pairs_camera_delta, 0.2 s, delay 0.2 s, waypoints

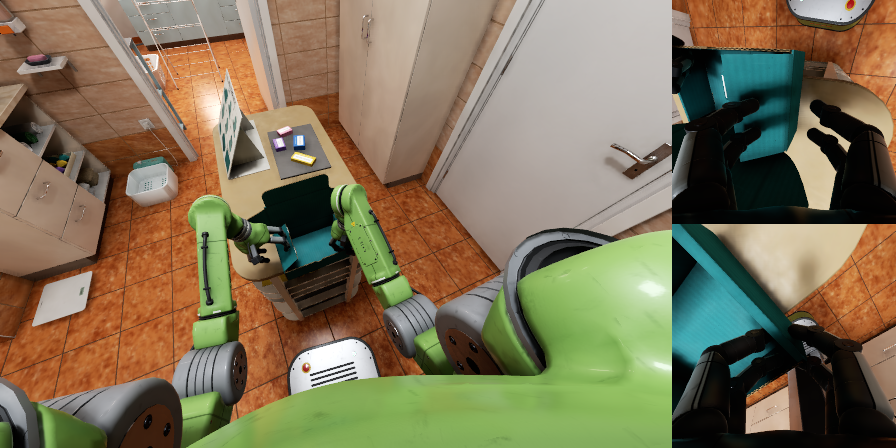R 33 79 768, 0 55 84, 96 23 -15, 9, tips 18 -13 142, 18 12 143, -18 14 143, -18 -8 141. L -194 80 704, 31 40 86, -86 50 8, 54, tips 19 35 147, 18 -35 146, -18 -35 146, -18 37 147. Base. Head -14 57. Camera 1599, 0 -54 -84

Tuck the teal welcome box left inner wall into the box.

R: position x=+0 y=+0 z=+0 rotation rx=+0.1 ry=-0.5 rz=-0.8 grip=-9 thumb thumb_x=+1 thumb_y=+18 thumb_z=-10 index index_x=-1 index_y=-27 index_z=-16 middle middle_x=-1 middle_y=-28 middle_z=-17 ring ring_x=-1 ring_y=+22 ring_z=-13 | L: position x=+16 y=+2 z=+15 rotation rx=+0.2 ry=+0.2 rz=-0.1 grip=+2 thumb thumb_x=+0 thumb_y=+1 thumb_z=+0 index index_x=+0 index_y=-2 index_z=+0 middle middle_x=+0 middle_y=+0 middle_z=+0 ring ring_x=+0 ring_y=+0 ring_z=+0 | base forward=+0 left=+0 turn_left=+0.0
